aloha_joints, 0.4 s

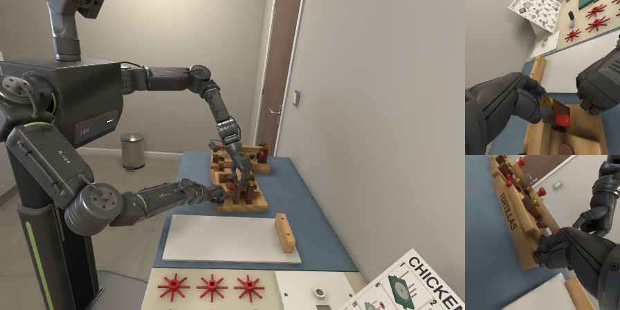R joints 50 16 -90 84 -4 -21 48, 504 129 897, 41 30 -86, 36 81 45, 0, tips 14 44 101, 22 47 107, 5 34 101, -8 36 48, -18 35 44. L joints 96 46 -123 98 67 -28 36, 558 167 981, 0 0 -100, -83 55 0, 15, tips 12 -25 103, 19 -54 105, 5 -52 105, -9 -36 47, -18 -35 43. Torso joints 830. Base. Camera 671 -680 1469, -16 90 -41, 97 21 10
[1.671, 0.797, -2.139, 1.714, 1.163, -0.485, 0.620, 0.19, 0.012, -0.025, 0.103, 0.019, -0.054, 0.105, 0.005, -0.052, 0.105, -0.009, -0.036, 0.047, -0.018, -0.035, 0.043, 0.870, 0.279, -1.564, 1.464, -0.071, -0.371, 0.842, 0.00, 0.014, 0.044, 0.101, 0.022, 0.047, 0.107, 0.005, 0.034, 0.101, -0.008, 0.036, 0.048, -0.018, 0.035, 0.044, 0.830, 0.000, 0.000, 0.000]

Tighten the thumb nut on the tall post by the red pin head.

[1.640, 0.799, -2.103, 1.620, 1.638, -0.441, -0.049, 0.00, 0.021, -0.069, 0.073, 0.016, -0.027, 0.091, 0.004, -0.029, 0.091, -0.009, -0.036, 0.047, -0.018, -0.034, 0.043, 0.858, 0.258, -1.576, 1.412, -0.078, -0.361, 0.836, 0.00, 0.014, 0.050, 0.098, 0.017, 0.033, 0.102, 0.004, 0.035, 0.102, -0.008, 0.036, 0.047, -0.018, 0.035, 0.044, 0.831, 0.000, 0.000, 0.000]
